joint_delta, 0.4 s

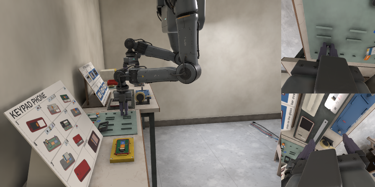R joints -21 11 -9 136 16 -114 42, 284 -242 975, 0 0 -100, -71 -71 0, 94. L joints -8 5 -32 100 16 -91 102, 335 91 819, 0 0 -100, 100 -7 0, 14. Torso joints 630. Base. Camera 265 1272 1213, -2 -97 -24, -100 3 -5

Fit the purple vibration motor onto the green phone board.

L503512491538506465506498
